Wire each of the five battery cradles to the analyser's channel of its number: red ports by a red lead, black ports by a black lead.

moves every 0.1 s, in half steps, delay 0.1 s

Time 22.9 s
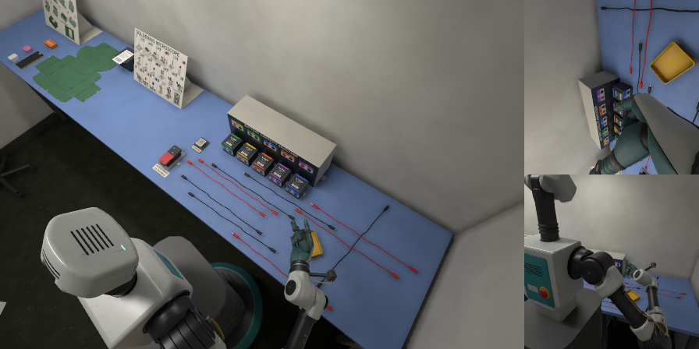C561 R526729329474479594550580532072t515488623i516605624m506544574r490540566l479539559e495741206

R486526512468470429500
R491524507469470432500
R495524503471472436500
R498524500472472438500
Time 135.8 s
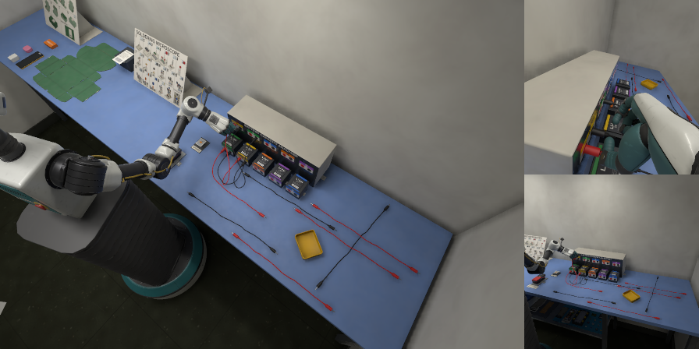C561 R459763458547586520569478431012t517528607i517567608m507543574r490540566l479539560e383746397

R574498413513542504500
R580500416513542504500
R579504420515542505500
R577510420517540507500
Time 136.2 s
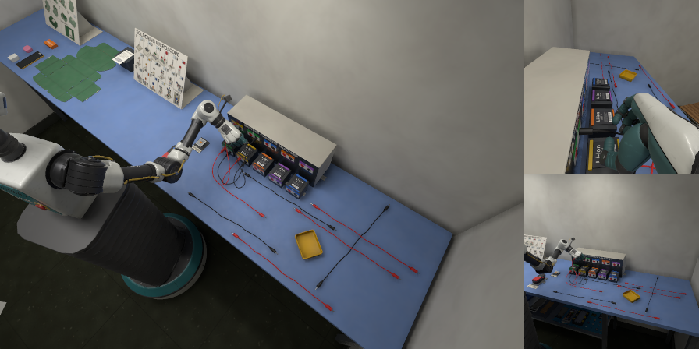C561 R475763441549586514546488412012t517528607i517567608m507543574r490540566l479539560e396744392

R564518426515536507500
R546524437509530506500
R524520457505518505500
R508508479502508502500
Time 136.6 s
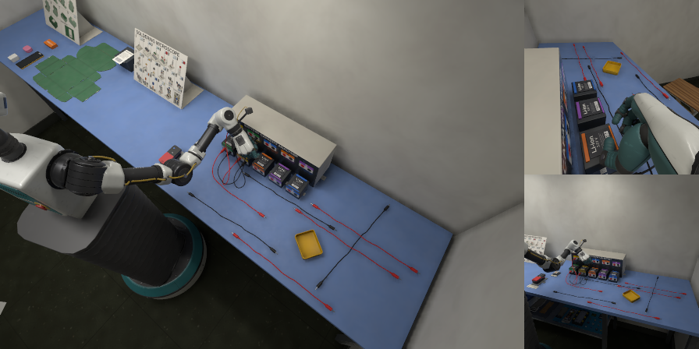C561 R489768425548587510521499402012t517528607i517567608m507543574r490540566l479539560e408739386

R499498494
hold
hold
B500500499
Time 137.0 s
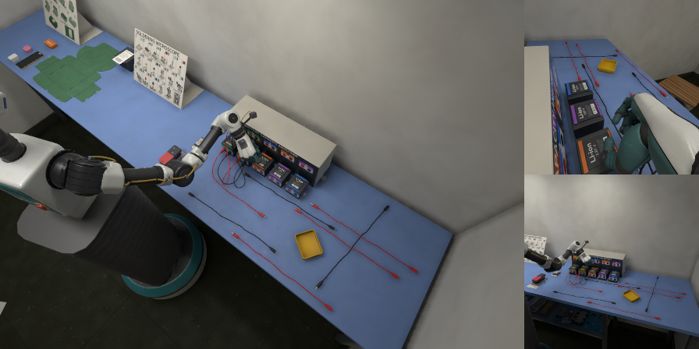C561 R490769423548588509519500402012t517528607i517567608m507543574r490540566l479539560e409739385

B500500489
B499499472
B499498455
B498498449
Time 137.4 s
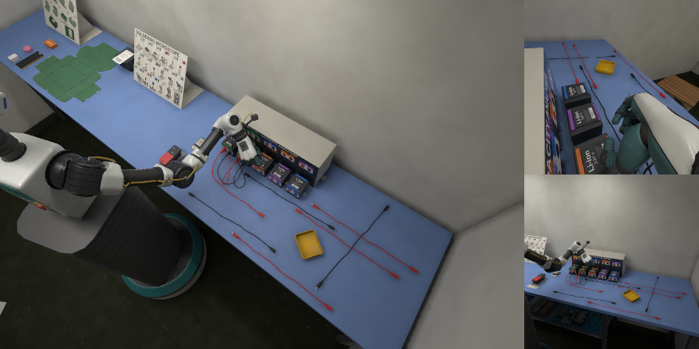C561 R492769418548588507516499401012t517528607i517567608m507543574r490540566l479539560e410739382

B498498454
B499499469
hold
hold
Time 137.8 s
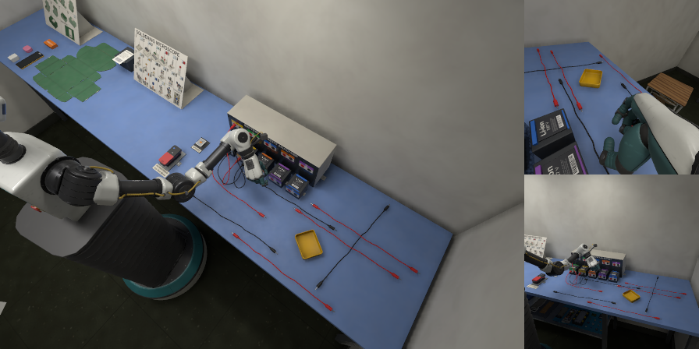C561 R499769392548588501503500400012t517528607i517567608m507543574r490540566l479539560e412739369

hold
hold
hold
hold
